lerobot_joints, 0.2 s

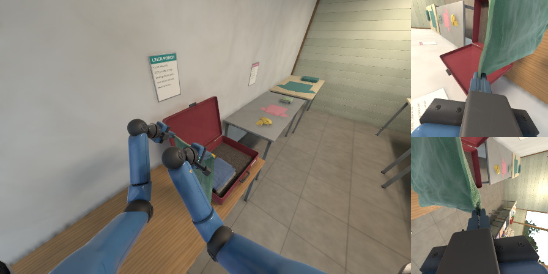R joints -43 36 106 -60 -112 -48, 568 -11 564, 64 -50 -59, 46 -36 81, 6. L joints 7 40 99 29 -96 -124, 720 181 564, 65 -40 -64, -44 49 -75, 4. Torso joints 840. Base. Head 0 38. Camera 118 -4 1019, 79 0 -62, 0 -100 0
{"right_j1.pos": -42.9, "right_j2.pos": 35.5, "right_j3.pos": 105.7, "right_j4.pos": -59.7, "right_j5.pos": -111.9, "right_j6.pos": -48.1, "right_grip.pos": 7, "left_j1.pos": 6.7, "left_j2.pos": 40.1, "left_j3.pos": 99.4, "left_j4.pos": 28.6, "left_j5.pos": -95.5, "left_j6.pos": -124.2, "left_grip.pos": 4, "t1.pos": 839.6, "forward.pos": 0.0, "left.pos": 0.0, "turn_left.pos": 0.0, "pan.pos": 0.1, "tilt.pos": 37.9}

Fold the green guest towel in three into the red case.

{"right_j1.pos": -43.2, "right_j2.pos": 35.7, "right_j3.pos": 105.4, "right_j4.pos": -60.0, "right_j5.pos": -111.9, "right_j6.pos": -47.8, "right_grip.pos": 7, "left_j1.pos": 7.0, "left_j2.pos": 40.0, "left_j3.pos": 99.5, "left_j4.pos": 29.0, "left_j5.pos": -95.5, "left_j6.pos": -124.5, "left_grip.pos": 2, "t1.pos": 839.6, "forward.pos": 1.0, "left.pos": -16.4, "turn_left.pos": -3.3, "pan.pos": 0.0, "tilt.pos": 37.9}
